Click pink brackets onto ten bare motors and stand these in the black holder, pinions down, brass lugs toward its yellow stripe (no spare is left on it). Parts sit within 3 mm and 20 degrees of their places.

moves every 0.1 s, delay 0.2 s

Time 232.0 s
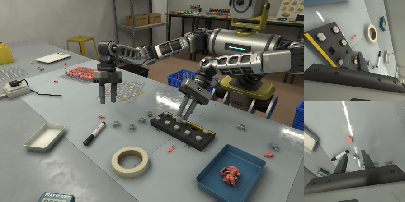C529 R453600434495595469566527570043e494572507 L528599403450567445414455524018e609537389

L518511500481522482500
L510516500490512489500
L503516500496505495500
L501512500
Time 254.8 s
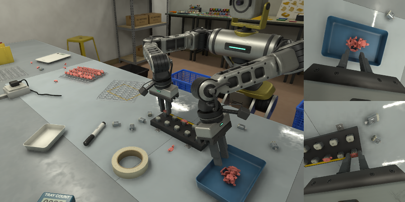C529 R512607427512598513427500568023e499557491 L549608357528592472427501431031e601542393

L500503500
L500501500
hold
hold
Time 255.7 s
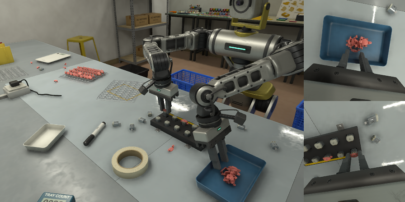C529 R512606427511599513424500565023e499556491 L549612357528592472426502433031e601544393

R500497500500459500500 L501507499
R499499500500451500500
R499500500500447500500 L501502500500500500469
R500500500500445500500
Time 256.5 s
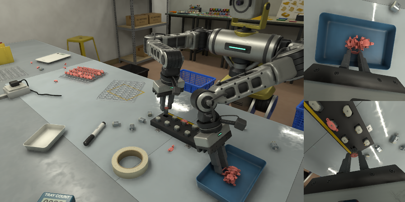C529 R512604427490599513420500440023e500553489 L550615357528591471426502433022e602547392

R500500499500445500500
R500500499500445500500
R500500499501446500500
R500500499501446500500
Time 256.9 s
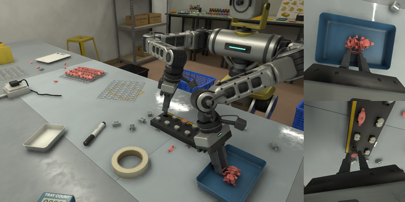C529 R512604426484599501489499401023e498553494 L550615357528591471426502433022e602547392

R500501499500447500500
R500503500500455500500
R500504500500466500500
R501504499500480500500
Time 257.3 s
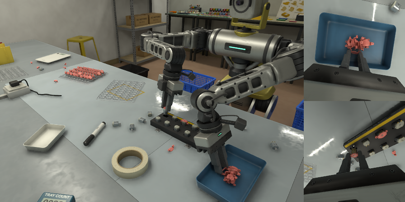C529 R512604426486599490559500419023e495553499 L550615357528591471426502433022e602547392

R500504500500491500500
hold
R500501500
hold
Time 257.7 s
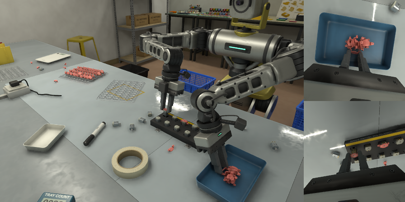C529 R512606426489599488573500432023e495555501 L550615357528591471426502433022e602547392

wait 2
R500501500 L500499500
L500497500
R500503500 L499492500
R500504500 L498486500
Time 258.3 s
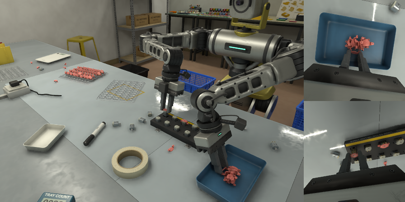C529 R512606426489599488573500432023e495555501 L550615357528591471426502433022e602546392

R500505500 L492479503503500504500
R500506500 L485475505506500507500
R499507500 L484477505507500508500
R499508500 L485484505507500507500
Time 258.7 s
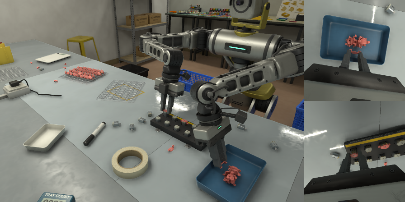C529 R512607426488599488573500432023e495555501 L547606358523594475426501433022e602543392

R499508500500500500500 L491492502
R499507499 L496498501
hold
hold
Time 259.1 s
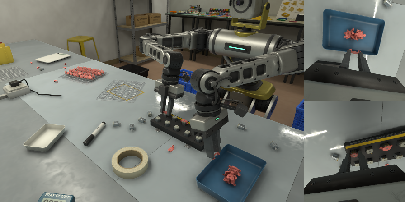C529 R512609426489599488573500432023e495556501 L543602359518597481426500433022e601543393

hold
R500499499499500501510 L499500503498495503500
R500499499499500501508 L498500507496488508500e511491493
R500501500500500500500 L496499512494477514500e519484492
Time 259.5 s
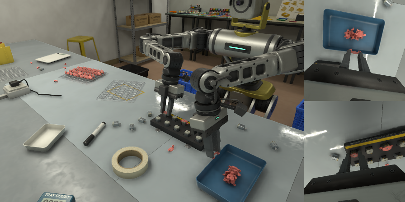C529 R512609426488598487573500432033e495556501 L543602360517597480428498431022e602542392

R500500500 L495499517492467520500
R500497500 L494498521492462525500
R500493500 L494498522494460527500
R498486503 L493498523498459528500e519486495
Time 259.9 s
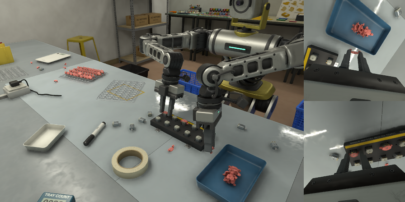C529 R512609426488598487573500432031e495556501 L540601366500596473467474409022e611535388

R494480507 L493499523500460529500e515487498
R485479518 L493499522502462530500e514491497
R476483529 L494500522504463530500e515508491
R467488540 L494501520506467528500e512521488
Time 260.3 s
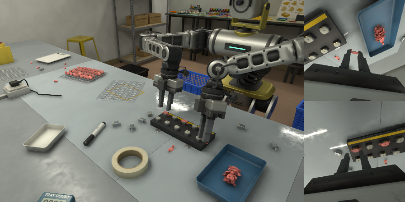C529 R509601430488598487573500432031e493553505 L538601376477591464533473410022e618530387

R463492546e492497552 L495506516506472524500e507520491
R461493549e496497554 L496510510504482517500
R460493549 L498513505502491509500
R460494549 L500512501
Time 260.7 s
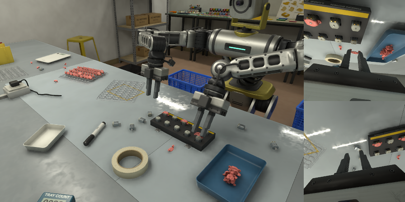C529 R494597448488598487573500432031e490551526 L535603383462583459571497430022e622537383

R460494549 L500508500501499500500
R461494548
R463494546
R471495536
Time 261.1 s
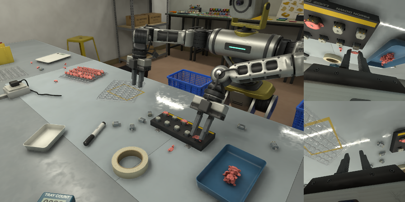C529 R477594469488598487573500432031e493553547 L535606383461582459573500432022e621539383

R481497524
R490499512
hold
hold
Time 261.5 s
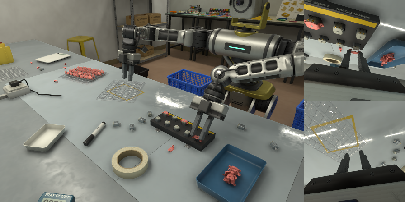C529 R468593481488598487573500432031e496553555 L535606383461583459573500432022e621539383

hold
hold
L501500501
L502500502500500501500
L503500502
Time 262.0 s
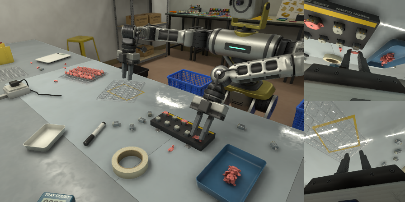C529 R468593481488598487573500432031e496553555 L535606383461583459573500432022e621539383

L504500503
L504501504
L503501504499500500500
L502503502
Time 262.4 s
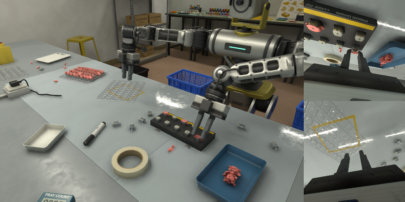C529 R468593481488598487573500432031e496553555 L537606385461582459573501432022e622539382

L500504501
L500504500
L500503500
hold
